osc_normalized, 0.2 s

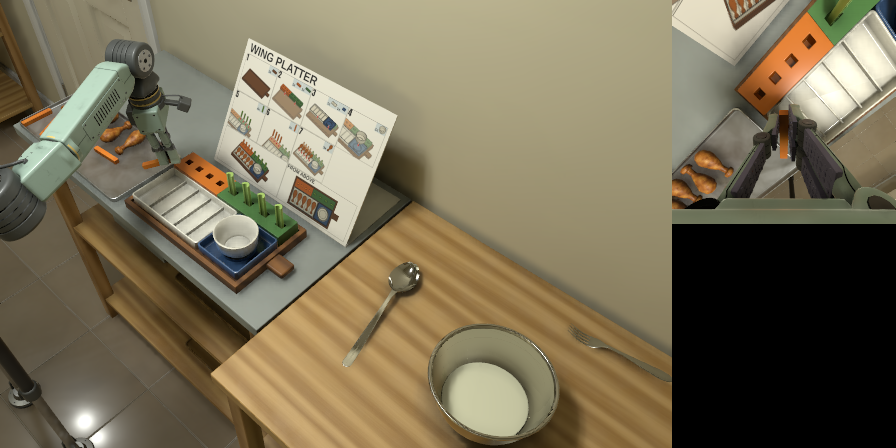R 585 -266 107, 9 -7 -99, -71 -71 -1, 11. Base. Camera 28 -1244 1035, 51 45 -74, 66 -75 0

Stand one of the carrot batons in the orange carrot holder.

[0.054, -0.170, 0.083, -0.257, -0.339, 0.326, 0.88, 0.000, 0.000, 0.000]
